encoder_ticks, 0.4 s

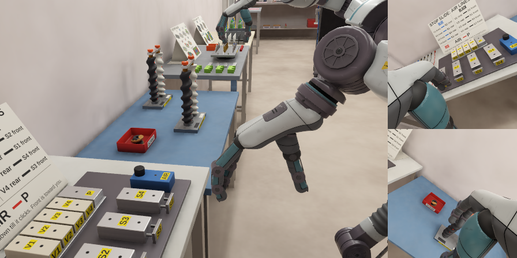R joints 104 107 -53 126 89 -73 30, 493 -537 454, -1 0 -100, 99 -12 -1, 64, tips 21 16 153, 34 100 155, 9 100 154. L joints 80 87 -42 139 66 -75 54, 543 345 329, 0 0 -100, -100 0 0, 119, tips 22 14 152, 30 -130 154, 6 -130 154. Torso joints 421. Base. Camera 650 850 664, 2 -92 -40, -100 0 -4
3227,3264,1441,3484,3059,1215,2390,64,21,16,153,34,100,155,9,100,154,2957,3040,1566,3635,2803,1199,2662,119,22,14,152,30,-130,154,6,-130,154,421,0,0,2048

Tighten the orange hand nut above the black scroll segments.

done
